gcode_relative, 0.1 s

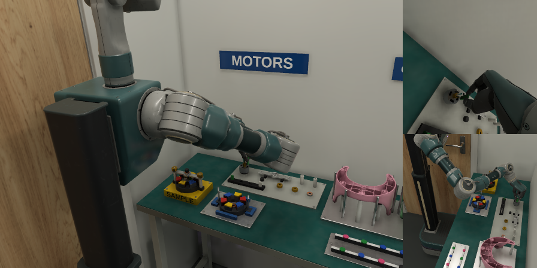R 615 -117 75, 2 -24 -97, 99 -11 4, 1, tips 15 35 124, 16 57 125, 7 45 63, -10 42 56, -22 42 51. Base. Camera -541 -541 737, 80 44 -41, 46 -89 -7

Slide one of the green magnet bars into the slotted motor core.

G91 G1 X0.2 Y0.5 Z-2.3 A0.2 B0.3 C0.0 S0.0
